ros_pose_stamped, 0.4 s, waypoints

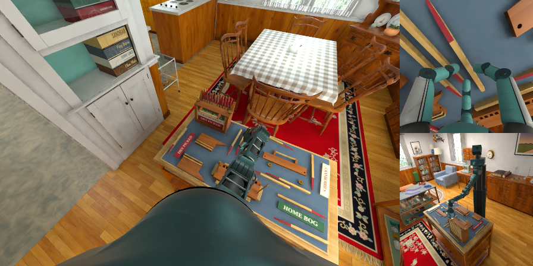R 566 -289 915, 0 0 -100, -100 7 0, 33, tips 0 -25 153, 21 12 152, -21 12 152. Base. Camera 103 1 1687, 59 1 -81, 1 -100 0
pose: {position: {x: 0.5655, y: -0.2890, z: 0.9153}, orientation: {x: -0.681, y: 0.732, z: -0.001, w: 0.001}}
gripper: {position: 0.0328}
thumb: {thumb_x: 0.0000, thumb_y: -0.0252, thumb_z: 0.1527}
index: {index_x: 0.0211, index_y: 0.0122, index_z: 0.1524}
middle: {middle_x: -0.0213, middle_y: 0.0123, middle_z: 0.1523}
base: {forward: 0.0000, left: 0.0000, turn_left: 0.000}

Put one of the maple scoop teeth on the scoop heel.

pose: {position: {x: 0.5667, y: -0.2882, z: 0.8830}, orientation: {x: -0.679, y: 0.734, z: 0.001, w: -0.001}}
gripper: {position: 0.0332}
thumb: {thumb_x: 0.0000, thumb_y: -0.0252, thumb_z: 0.1529}
index: {index_x: 0.0214, index_y: 0.0123, index_z: 0.1525}
middle: {middle_x: -0.0212, middle_y: 0.0122, middle_z: 0.1525}
base: {forward: -0.0003, left: 0.0000, turn_left: 0.000}
